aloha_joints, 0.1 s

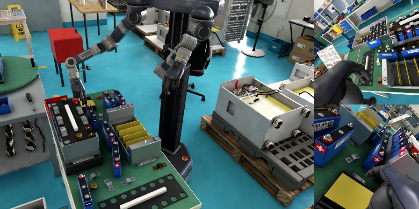R joints 77 44 -78 57 84 -71 -92, 432 -381 73, 0 1 -100, 46 89 0, 86, tips 15 -4 124, 24 97 126, 6 97 125, -10 40 66, -22 39 59. L joints -42 39 59 130 -22 -112 -37, 412 230 355, 0 0 -100, -100 0 0, 40, tips 15 -19 124, 24 -74 126, 6 -74 125, -10 -40 66, -21 -39 59. Torso joints 750. Base. Camera 1357 713 962, -72 -42 -55, -53 84 6
[-0.724, 0.687, 1.030, 2.265, -0.376, -1.957, -0.648, 0.42, 0.015, -0.019, 0.124, 0.024, -0.074, 0.126, 0.006, -0.074, 0.125, -0.010, -0.040, 0.066, -0.021, -0.039, 0.059, 1.339, 0.760, -1.368, 0.999, 1.460, -1.247, -1.610, 0.89, 0.015, -0.004, 0.124, 0.024, 0.097, 0.126, 0.006, 0.097, 0.125, -0.010, 0.040, 0.066, -0.022, 0.039, 0.059, 0.750, 0.000, 0.000, 0.000]

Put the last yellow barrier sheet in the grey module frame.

[-0.724, 0.688, 1.029, 2.264, -0.376, -1.957, -0.648, 0.42, 0.015, -0.019, 0.124, 0.023, -0.074, 0.125, 0.006, -0.075, 0.126, -0.010, -0.040, 0.066, -0.021, -0.039, 0.059, 1.337, 0.753, -1.367, 0.988, 1.457, -1.238, -1.617, 0.89, 0.015, -0.003, 0.124, 0.024, 0.097, 0.126, 0.006, 0.097, 0.126, -0.010, 0.040, 0.066, -0.021, 0.039, 0.059, 0.750, 0.000, 0.000, 0.000]
